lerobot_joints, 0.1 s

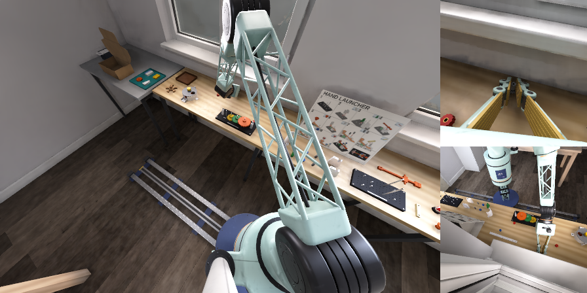R joints -16 66 90 -126 39 -24, 1102 129 39, 77 -31 -56, -37 -93 0, 13. Torso joints 149. Base. Camera 50 213 804, 54 3 -84, 5 -100 0
{"j1.pos": -16.0, "j2.pos": 66.0, "j3.pos": 90.0, "j4.pos": -126.2, "j5.pos": 38.9, "j6.pos": -23.6, "grip.pos": 7, "t1.pos": 148.8, "forward.pos": 0.0, "left.pos": 0.0, "turn_left.pos": 0.0}

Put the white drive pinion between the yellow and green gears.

{"j1.pos": -16.0, "j2.pos": 65.8, "j3.pos": 90.2, "j4.pos": -126.2, "j5.pos": 39.0, "j6.pos": -23.6, "grip.pos": 0, "t1.pos": 148.8, "forward.pos": -0.1, "left.pos": -0.1, "turn_left.pos": 0.0}
